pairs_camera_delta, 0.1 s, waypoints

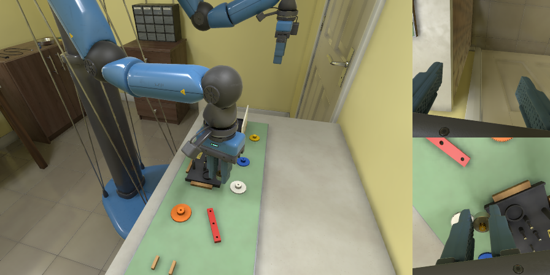R 32 88 523, 2 80 60, -86 -29 42, 23. L 276 -308 819, 2 80 60, 36 -57 74, 94. Base. Camera 1312, -2 -80 -60

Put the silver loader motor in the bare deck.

R: position x=-31 y=-29 z=+28 rotation rx=+0.0 ry=-11.2 rz=-8.3 grip=-9 | L: position x=+0 y=+0 z=+0 | base forward=+0 left=+0 turn_left=+0.0
